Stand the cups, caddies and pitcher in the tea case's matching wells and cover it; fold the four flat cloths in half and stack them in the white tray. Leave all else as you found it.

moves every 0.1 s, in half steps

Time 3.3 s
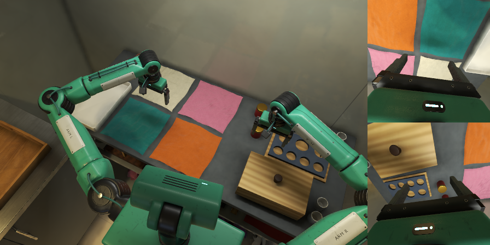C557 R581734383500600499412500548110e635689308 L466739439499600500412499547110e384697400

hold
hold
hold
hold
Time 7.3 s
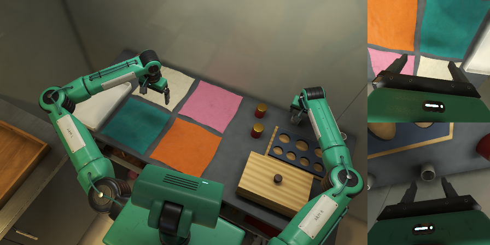C557 R635767435514595527412500548066e625710327 L466740439499600500412499547110e384697400

R501512497500500500497
R500522496
R501530497
R501534497
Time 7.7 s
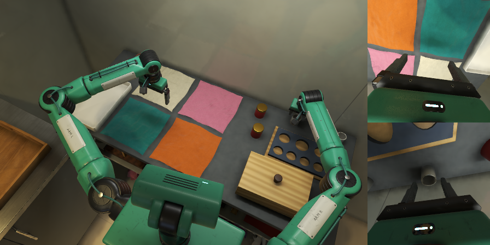C557 R636773435515595527412500548063e625712327 L466740439499600500412499547110e384697400

R501536497500500500497
R501524497
R501512497
R498504497
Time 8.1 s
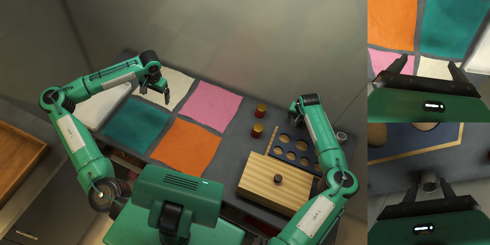C557 R636778435515595527412500548060e624715327 L466740439499600500412499547110e384697400

hold
R501498497
hold
R501498497500500500493
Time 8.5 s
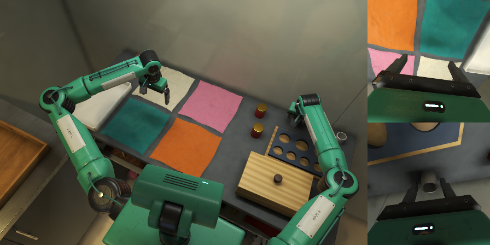C557 R636778435515595527412500548060e624715327 L466740439499600500412499547110e384697400

hold
R499498498502500499493
hold
R501498497500500500493
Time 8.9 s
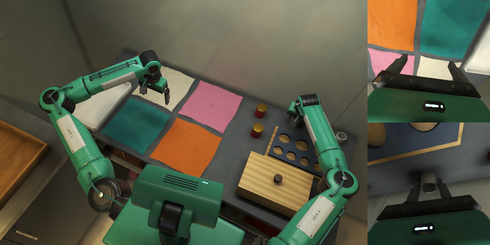C557 R635778435515595527412500548041e624715327 L466740439499600500412499547110e384697400

hold
R501498497500500500493
hold
hold
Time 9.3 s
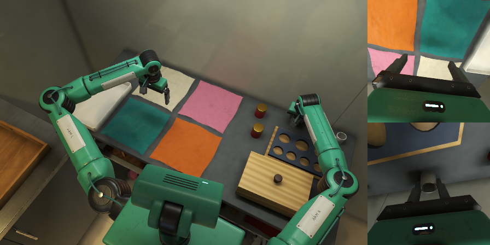C557 R636778435515595527412500548041e624715327 L466740439499600500412499547110e384697400

hold
R500490496
R500480496
R501462497
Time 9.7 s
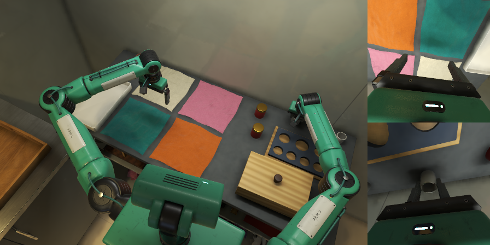C557 R636775435515595527412500548041e625714327 L466740439499600500412499547110e384697400

R499448494
R487444478
R475452462
R467470448
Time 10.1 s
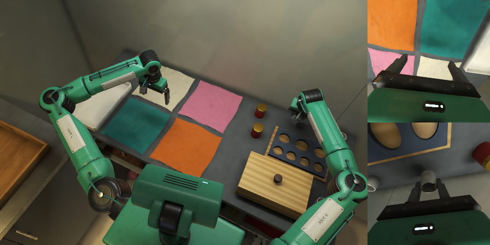C557 R632765430515595527412500548041e628709322 L466740439499600500412499547110e384697400

R461490439
R460498437
R459500439
R458500437
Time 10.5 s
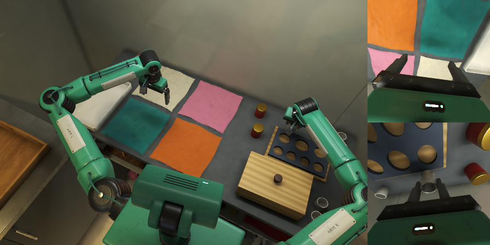C557 R622764417515595527412500548041e636707312 L466740439499600500412499547110e384697400

R458500437
R457500435e520492463
R457500435e517494466
R458498437e516494467
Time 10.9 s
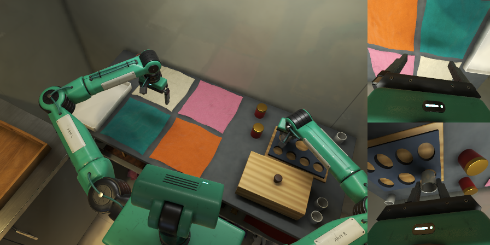C557 R613764403515595527412500548041e641705303 L466740439499600500412499547110e384697400

R460502440
R469512451
R477520465
R486522480
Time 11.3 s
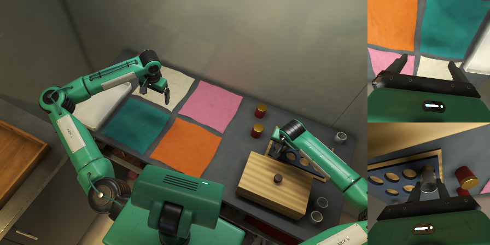C557 R606767394515595527412500548041e643706297 L466740439499600500412499547110e384697400

R496518493
R501510497
hold
hold
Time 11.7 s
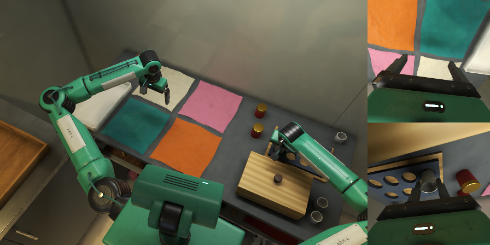C557 R606770393515595527412500548041e643707297 L466740439499600500412499547110e384697400

hold
hold
R502500499
R500504500
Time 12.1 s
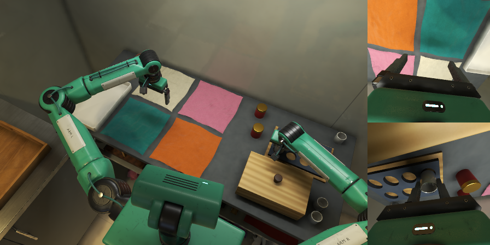C557 R606770393515595527412500548041e643707297 L466740439499600500412499547110e384697400

R500506500
R502504499
R501502497
hold
